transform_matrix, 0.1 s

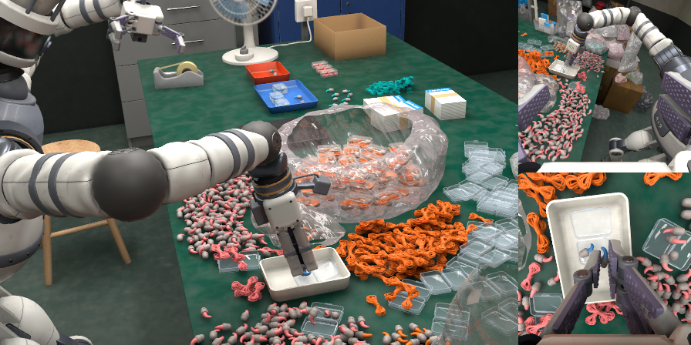R 471 -329 795, 24 -6 -97, -26 -96 0, 9. L 355 129 1082, -9 -96 -27, -96 1 28, 120. Camera 105 -1182 1410, 30 85 -43, 93 -36 -7
right matrix: 0.933 -0.263 0.244 0.471 -0.256 -0.965 -0.062 -0.329 0.252 -0.004 -0.968 0.795; gripper: 0.009
left matrix: 0.267 -0.960 -0.087 0.355 -0.279 0.010 -0.960 0.129 0.922 0.281 -0.266 1.082; gripper: 0.120

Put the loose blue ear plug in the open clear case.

right matrix: 0.930 -0.307 0.205 0.475 -0.300 -0.952 -0.064 -0.332 0.214 -0.002 -0.977 0.782; gripper: 0.008
left matrix: 0.266 -0.960 -0.088 0.355 -0.280 0.011 -0.960 0.129 0.922 0.280 -0.266 1.082
